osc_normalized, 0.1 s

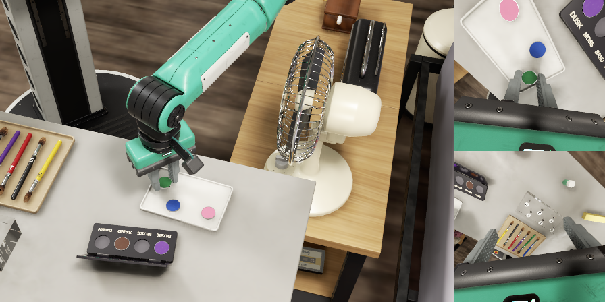R 610 -331 258, 0 0 -100, 0 -100 0, 110. L 618 -10 32, 0 0 -100, -1 -100 0, 25. Camera 1235 -258 991, -51 32 -80, 50 86 2

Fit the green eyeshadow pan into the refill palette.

[0.000, 0.000, 0.000, 0.000, 0.000, 0.000, -1.00, 0.067, -0.071, 0.050, 0.001, 0.002, -0.031, 0.61]
